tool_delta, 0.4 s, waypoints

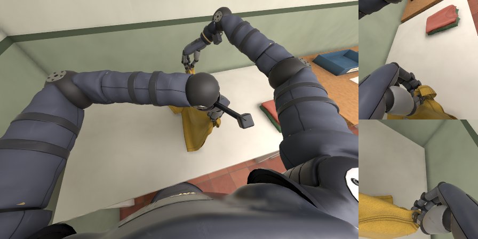R 56 354 562, 0 100 0, -100 0 8, 0, tips 17 48 121, 23 59 126, 4 54 124, -13 51 121, -28 53 109. L 129 366 252, 0 100 0, -70 0 -72, 0, tips 16 -46 122, 21 -61 126, 4 -58 124, -13 -54 121, -28 -56 110. Base. Head -13 55. Camera 597, 0 82 57, 100 0 0

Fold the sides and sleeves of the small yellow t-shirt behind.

R500498496500500500500t500509496i497486495m500498499r500500500l500502500 L500500497500500500500t500491496i499513496m500502499r500498500l500500500
